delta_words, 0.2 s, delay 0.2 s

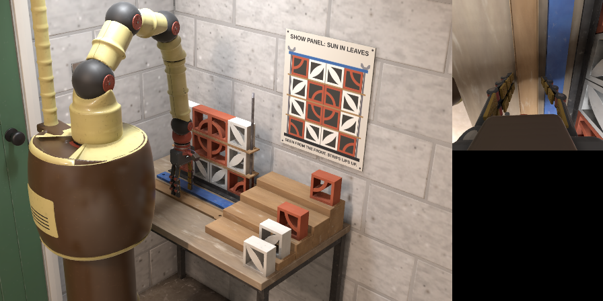R -162 1207 2277, 0 100 0, 69 0 73, 66. Base. Camera 1255, 0 41 91, 100 -1 0

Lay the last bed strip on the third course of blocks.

R down 26 near 1 tipaway 0 B500500500
